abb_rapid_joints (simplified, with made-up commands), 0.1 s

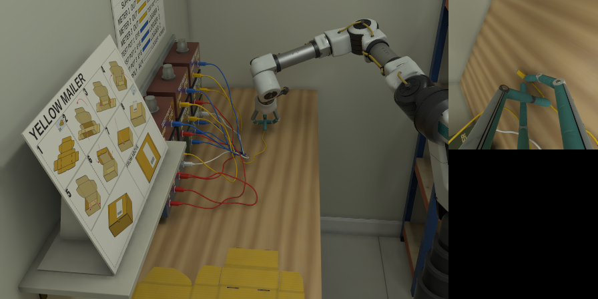R joints 55 101 -63 96 -122 86 109, 315 -767 29, -17 -59 -79, 21 76 -62, 37, tips 0 53 154, 9 5 200, -10 6 200. Torso joints 261. Base. Camera 891 945 1038, -20 -82 -53, -97 26 -3
MoveAbsJ [55.0,101.1,-63.3,95.9,-121.7,85.5,108.5], v10, fine, tool0;
g_MoveTo 37.1;
Set_thumb [0.0,52.9,154.4];
Set_index [9.3,5.4,199.6];
Set_middle [-9.6,5.6,199.8];
Set_torso [261.4];
Set_base [0.0,0.0,0.0];

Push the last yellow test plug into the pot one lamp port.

MoveAbsJ [53.9,100.8,-65.1,94.8,-122.0,82.4,109.2], v150, fine, tool0;
Set_thumb [0.0,53.4,154.7];
Set_index [8.9,5.4,199.8];
Set_middle [-9.6,5.5,199.8];
Set_base [-0.2,0.0,0.0];
